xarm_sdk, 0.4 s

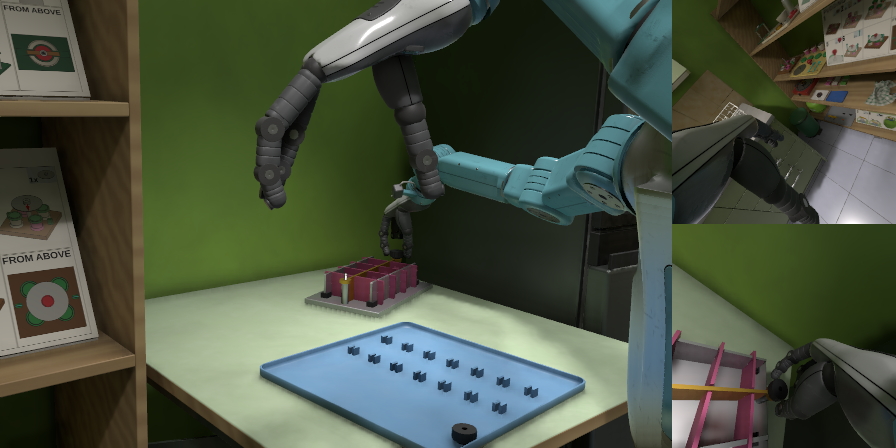R 123 -884 75, 0 0 -100, 13 -99 0, 10, tips 1 30 124, 30 66 126, 6 45 70. L 542 5 337, -1 0 -100, -100 0 1, 96, tips 15 12 123, 21 -106 124, 4 -106 125. Base. Camera 708 470 400, -31 -93 -18, -95 31 3
right.set_servo_cartesian([122.7, -883.9, 74.6, -179.9, 0.1, 7.5])
right.set_gripper_position(91)
right.move_thumb(0.8, 30.0, 124.5)
right.move_index(30.0, 66.1, 125.9)
right.move_middle(6.1, 44.5, 69.7)
left.set_servo_cartesian([541.9, 5.2, 337.5, 179.6, 0.3, -90.0])
left.set_gripper_position(850)
left.move_thumb(15.2, 12.0, 123.1)
left.move_index(21.2, -105.7, 124.2)
left.move_middle(4.1, -106.2, 125.3)
base.move(0.0, 0.0, 0.0)

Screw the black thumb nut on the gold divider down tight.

right.set_servo_cartesian([122.8, -883.8, 74.9, -179.9, 0.1, 7.5])
right.set_gripper_position(0)
right.move_thumb(8.1, 42.7, 123.6)
right.move_index(26.1, 53.5, 123.7)
right.move_middle(6.1, 44.5, 68.9)
base.move(-0.1, 0.0, 0.0)
